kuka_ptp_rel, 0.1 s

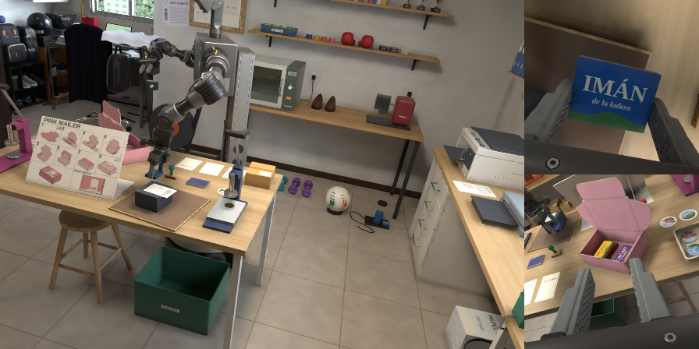R joints -5 66 15 127 -53 25 75, 412 -300 367, 34 87 -35, 89 -42 -19, 34. L joints 77 80 -119 106 -39 -11 -104, 361 517 82, 16 -10 -98, -56 -83 -1, 68. Torso joints 824. Base. Camera 413 2226 914, -28 -86 -42, -96 25 13

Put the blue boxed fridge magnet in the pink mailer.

R: PTP_REL {A1 0.16, A2 0.01, A3 -0.18, A4 -0.05, A5 0.00, A6 -0.03, A7 0.01}
L: PTP_REL {A1 1.68, A2 1.59, A3 2.02, A4 3.29, A5 -2.75, A6 0.04, A7 4.68}
L: GRIP(62.7)
